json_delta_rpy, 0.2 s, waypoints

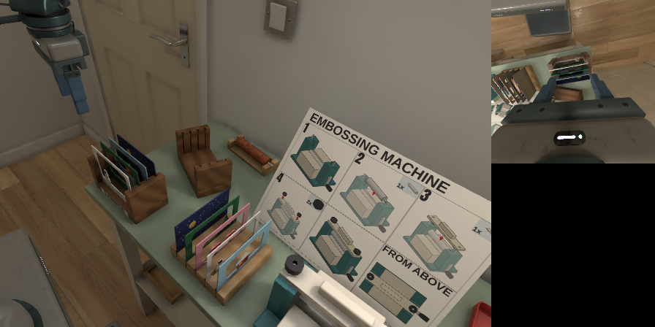R 344 224 297, 0 0 -100, 0 100 0, 69. Camera 226 -351 608, 54 51 -66, 74 -67 8

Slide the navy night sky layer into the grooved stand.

{"arm": {"position": {"x": 21.9, "y": -43.6, "z": -12.1}, "rotation": {"roll": 0.0, "pitch": 0.0, "yaw": 1.0}, "grip": 0.26}}
